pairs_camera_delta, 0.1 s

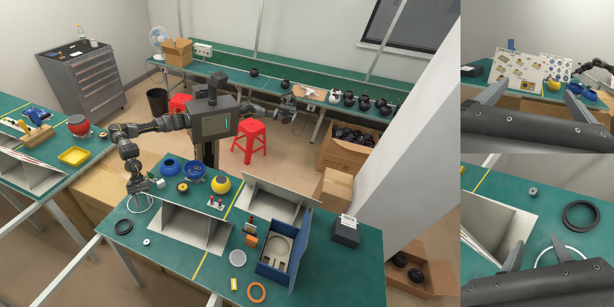R -460 267 1222, 20 97 14, -96 23 -19, 52. L 347 -233 1507, -41 66 -63, -91 -30 27, 110. Base. Camera 1140, 5 -73 -68

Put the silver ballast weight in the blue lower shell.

R: position x=+2 y=+48 z=-35 rotation rx=-1.3 ry=-6.8 rz=-5.2 grip=+3 | L: position x=+1 y=+1 z=+0 | base forward=+0 left=+0 turn_left=+0.0
